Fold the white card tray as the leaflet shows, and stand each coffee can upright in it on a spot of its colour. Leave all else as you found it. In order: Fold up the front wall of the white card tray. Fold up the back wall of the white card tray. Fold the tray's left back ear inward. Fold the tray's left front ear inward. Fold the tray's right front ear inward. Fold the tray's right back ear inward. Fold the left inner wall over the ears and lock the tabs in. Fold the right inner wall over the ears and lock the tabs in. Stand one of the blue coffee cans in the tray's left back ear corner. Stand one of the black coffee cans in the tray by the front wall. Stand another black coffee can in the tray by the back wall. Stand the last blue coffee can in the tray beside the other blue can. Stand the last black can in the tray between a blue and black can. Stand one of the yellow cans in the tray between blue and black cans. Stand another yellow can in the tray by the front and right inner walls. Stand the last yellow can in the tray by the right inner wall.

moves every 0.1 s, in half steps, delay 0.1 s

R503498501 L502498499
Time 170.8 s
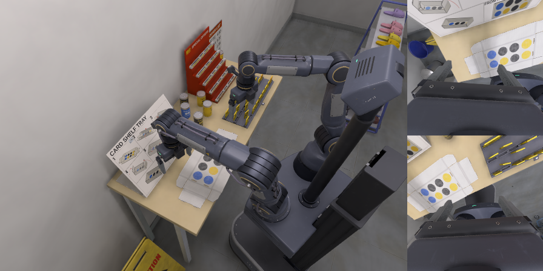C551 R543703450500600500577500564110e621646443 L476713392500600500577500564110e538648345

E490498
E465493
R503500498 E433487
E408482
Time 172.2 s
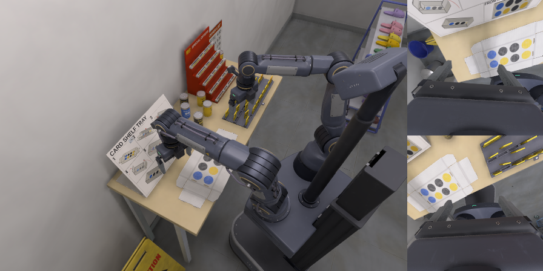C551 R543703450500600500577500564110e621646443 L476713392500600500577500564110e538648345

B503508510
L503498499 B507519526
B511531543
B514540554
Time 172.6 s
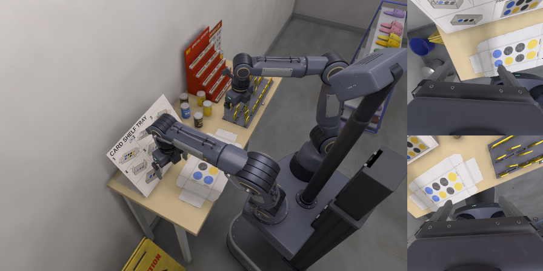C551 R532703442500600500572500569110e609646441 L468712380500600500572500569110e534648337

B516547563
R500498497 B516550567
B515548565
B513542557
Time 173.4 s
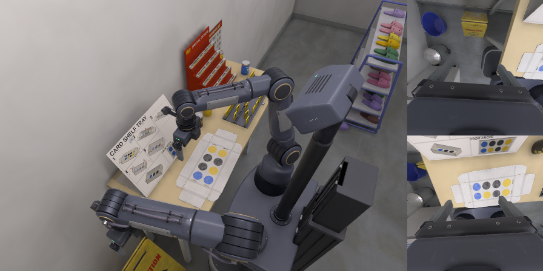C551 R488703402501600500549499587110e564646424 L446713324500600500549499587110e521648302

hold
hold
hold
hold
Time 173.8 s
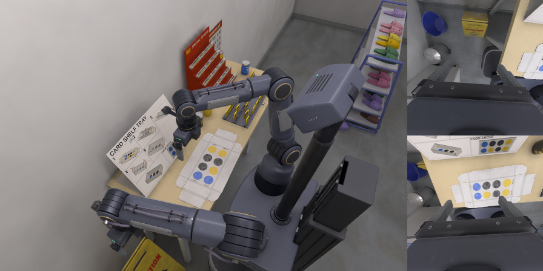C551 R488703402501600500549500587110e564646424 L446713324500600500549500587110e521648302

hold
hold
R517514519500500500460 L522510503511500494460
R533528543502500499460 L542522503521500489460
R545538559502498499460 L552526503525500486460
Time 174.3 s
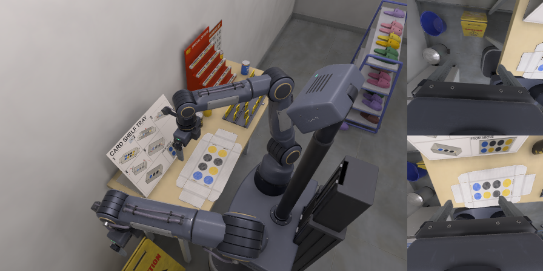C551 R490705405501600500549499587110e567646426 L449715324504600506549493587110e523648302

R550546565503498500500 L554528504526500485460
R552548568504498499460 L554528504528500484460
R554548570503498498460 L554528504528500484500
R552548571503500498460 L554526504526500485500
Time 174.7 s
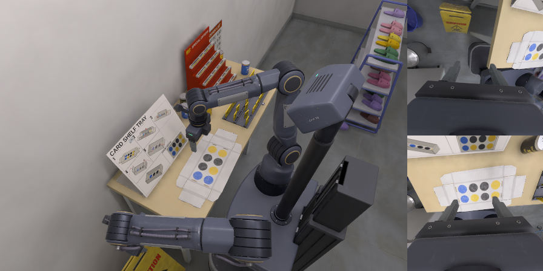C551 R502717421502600503548497588059e577645433 L461722325516595528547468582050e527647301

R554550570503500498460 L552526503526500485500
R554548570504498499460 L552524503528500484500
R554550570504498499470 L554526501528502484500
R554550570 L552526503526502485500
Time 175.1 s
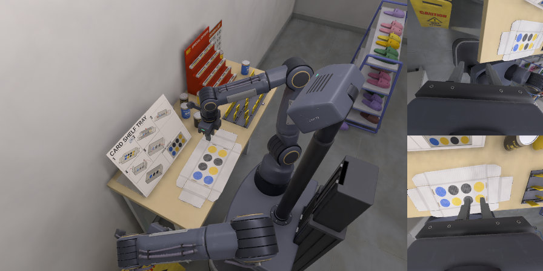C551 R513728436503600505547494588001e586646437 L473728326527584547542446573051e529647301

R552548568503498498500 L552526503526500485500
R552548568 L552524503528500484500
R552548568504498499500 L551524501528500484500
R552548571 L553524500526500485500
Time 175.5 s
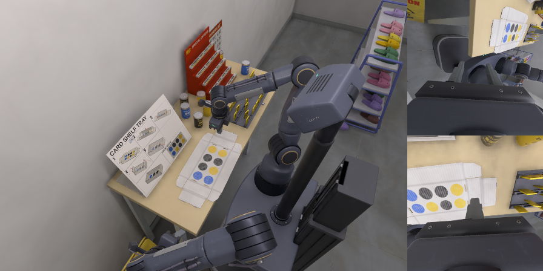C551 R525739451504600507546492589000e593647440 L484734326536569563534427560051e525647302

R548546566503498498500 L551524501526500485500
R544540557 L548522501526502485500
R533530543 L540520500523500487500
R518516524503500500500 L527510499512500493500
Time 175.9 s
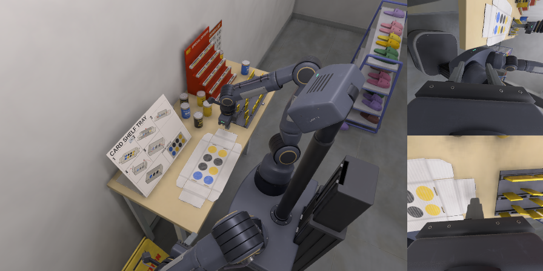C551 R534748464505600508545491589000e594647440 L494739326543551575526414544051e516649302

R508504507
hold
hold
hold
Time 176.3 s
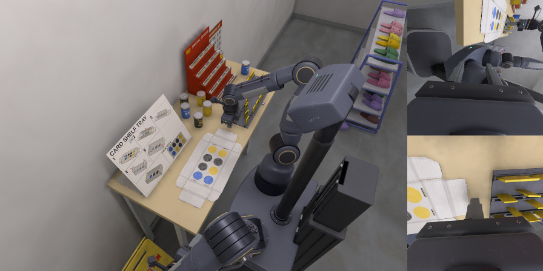C551 R534748465505599509545490589000e594647440 L495739326543550575525413543051e516649302

hold
L502500499
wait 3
R502510499 L503500500
R502522499 L504500502
R502526499
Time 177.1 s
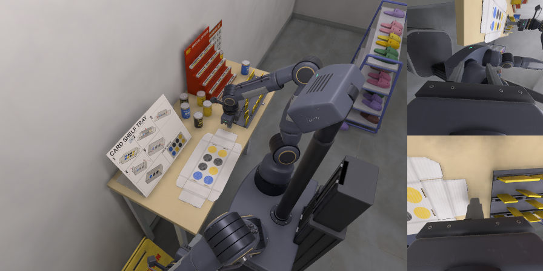C551 R534750464505599509545490589000e593647441 L495739326543550575525413543051e516649302

R500522497 L504498502
R498512494 L504498502
R496504488 L502498503
R490500470500502500500 L502500503
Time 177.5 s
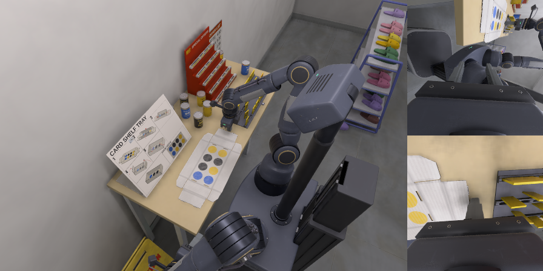C551 R534754463505599509545489589000e590647441 L496739327543550575525413543051e516649302

R483498452 L502500503
R481498442500504500500
R480500437 L504498502
R478500436498504501500 L505498504
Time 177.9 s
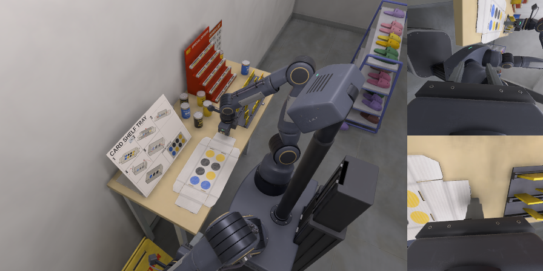C551 R529754451505599510547489588000e587646440 L496739328543550575525413543051e517649302

R478498439498504501500
R477498437500504500500 L502500503
R476500440500504500500 L502500503
R473500442
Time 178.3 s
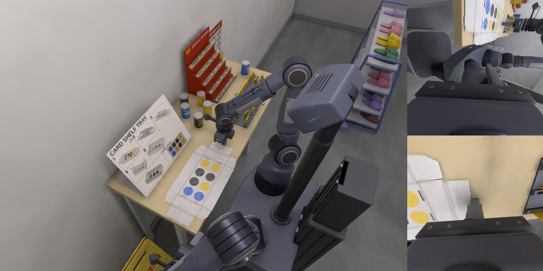C551 R524754438506599509550489586000e581646437 L496739328543550575525413543051e517649302

R469498443e465496477 L504498502
R469498443 L505498504
R469500443
R468500442
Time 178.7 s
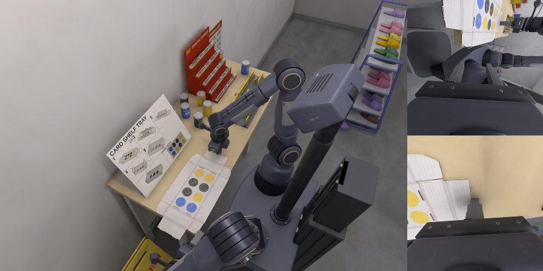C551 R517754425506599509550489586000e573645432 L497739329543550575525413543051e517649302

R470500445 L502500503
R471498446
R475496454
R488488474 L503498500
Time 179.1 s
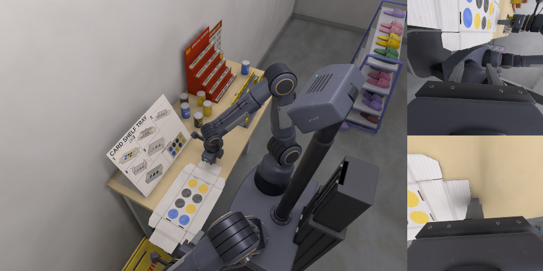C551 R510754414506599509550489586000e565646427 L497739329543550575525413543051e517649302

R497478492498500501540
R489472479495500504540
R473472452494500505540
R460480428494500505540
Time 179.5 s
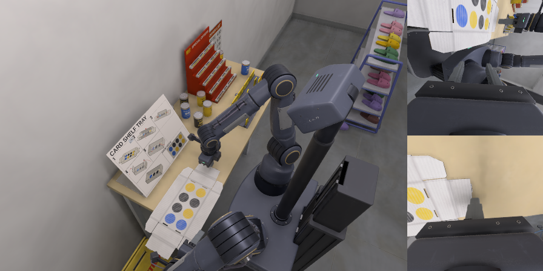C551 R508749410504600507550492586011e566646426 L497739329543550575525413543051e518649302

R451490414494500502540
R447500407494500502540
R449506408497500502540
R449508408497500502540
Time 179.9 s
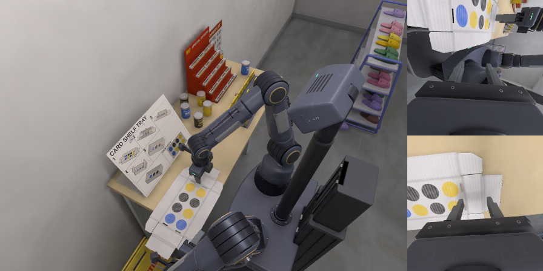C551 R497748391502600503550496586069e554649416 L497739329543550575525413543051e518649302

R449510408497500502534
R457508425497500502500
R468506442
R484502469
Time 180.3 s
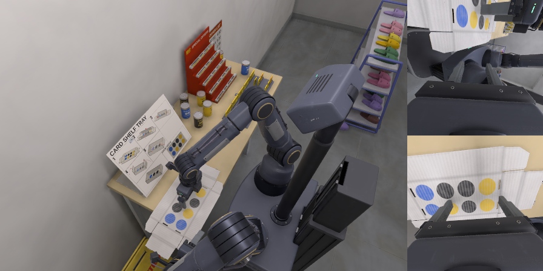C551 R486750373502600502550497586110e544654406 L497739329543550575525413543051e518649302

hold
hold
hold
hold
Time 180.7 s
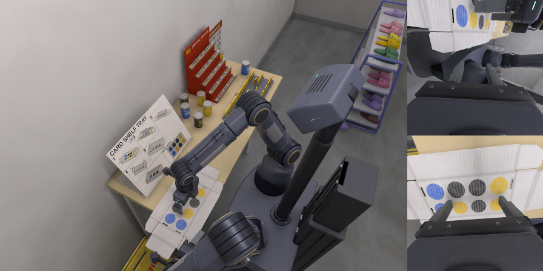C551 R485750370501600502550498586110e544655405 L497739329543550575525413543051e518649302

hold
hold
R504498502
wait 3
R502510503 L502528503
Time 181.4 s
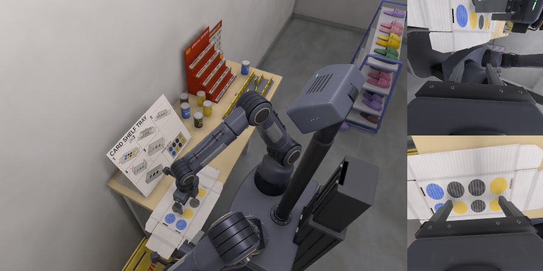C551 R485750370501600502550498586110e544654405 L497739329543550575525413543051e518649302

R504522505 L502558503
R504530505 L502572503
R501526502 L502568506
R504522502 L495538519
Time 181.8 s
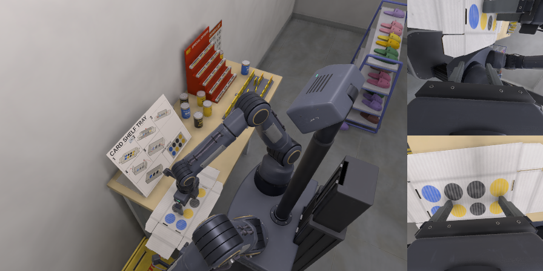C551 R485754371500600500550500586109e543655405 L497753330544550575525413543051e503654301

L483500531
L488472527
L495456516
L493448513
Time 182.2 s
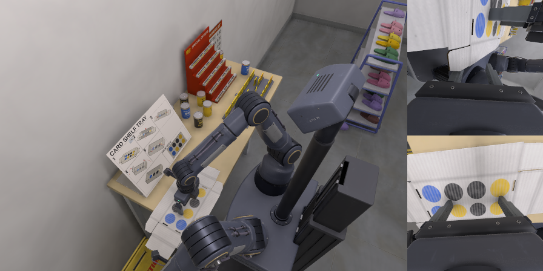C551 R485754371500600500551500586109e543655405 L495751335544550575525413543051e506652302

L488448514
L482450519
L475454524
L471462528
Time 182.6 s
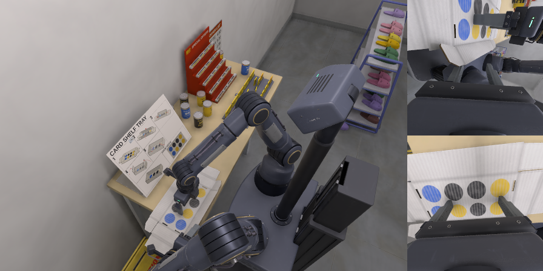C551 R485754371500600500551500586109e543655405 L491741337543551574525414544053e513650302

L468472530
L464492528
L464506528
L467522526
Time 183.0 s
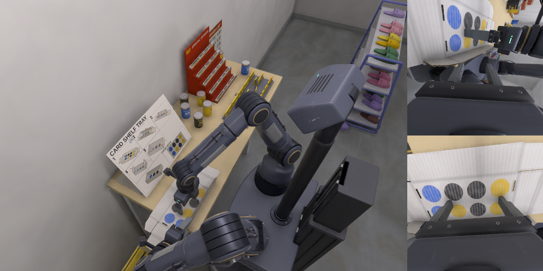C551 R485754371500600500551500586109e543655405 L484738342544550574525414544050e510650303

L473532521
L487524513
L493510508
L477492503
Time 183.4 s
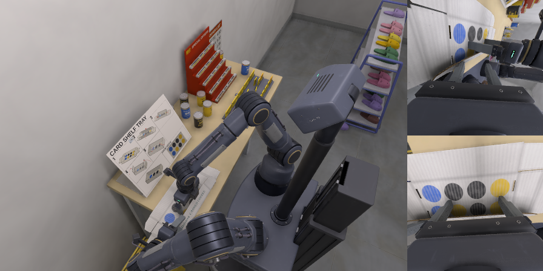C551 R485754371500600501551500586109e543655405 L480741345544550575525413543048e504652304

L454474500
L437472500
L429478506
R510520503 L421494518
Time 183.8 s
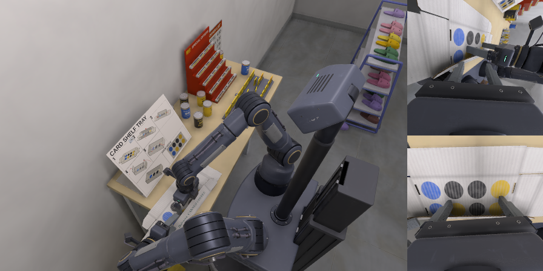C551 R485754371500600500552500585110e543655405 L468736345544550575525413543051e500654305

L414508529
L413520541
L421528551
L437530549
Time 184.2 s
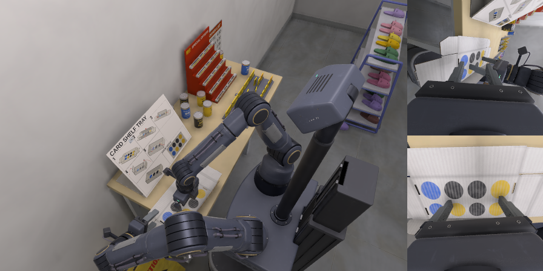C551 R485754371500600500552500585110e543655405 L451740352544550575525413543051e485662310

L455524540
L475514524
L493502508
hold
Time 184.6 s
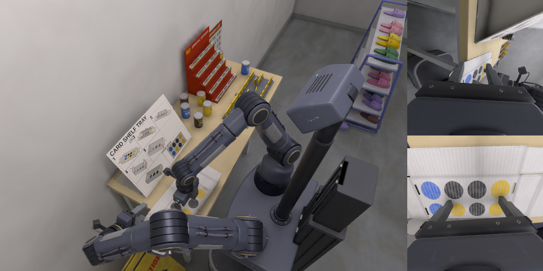C551 R485754371500600500552500585110e543655405 L442744359544550575525413543051e479667313

hold
hold
hold
L501524512500504500500
L503548523500510500500
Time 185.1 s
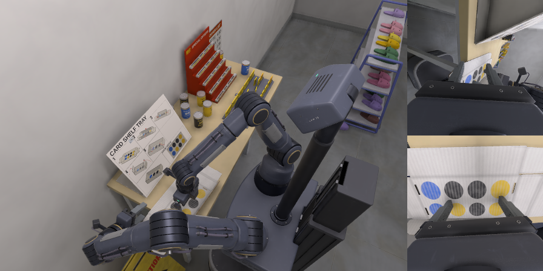C551 R485754371500600501552500586110e543655405 L442748360545550574526413543051e478668313

L504556528500512500500
L511544524500510500500
L524514512500506500500
L534484502
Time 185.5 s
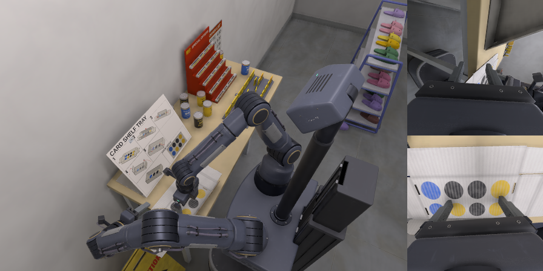C551 R485754371500600500552500586110e543655405 L446754364550550571528413541051e473672316

L527462499
L517454502
L516452501
L519450495
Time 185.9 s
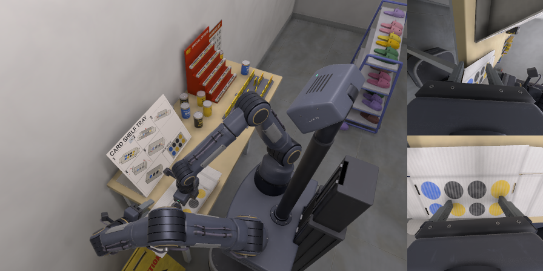C551 R485754371500600500551500586110e543655405 L448747364549550571529414541053e479666315

L527450492
L533456487
L539464485
L544474481
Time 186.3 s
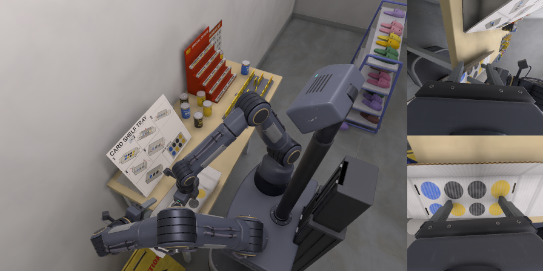C551 R485754371500600500550500586110e543655405 L454739361549550571529414541052e486661312

L543490477
L539506478
L535522480
L532532483
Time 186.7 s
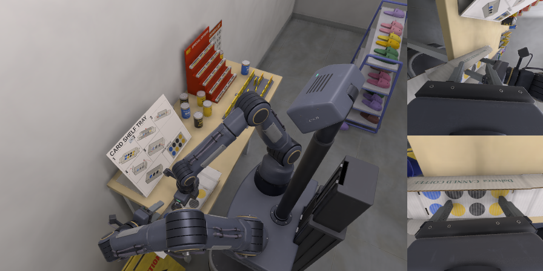C551 R485754370500600500550500587110e543655405 L462740356549550571529413540049e491658309

L521526491
L509512495
L501490492497502500500
L494468482494502502460
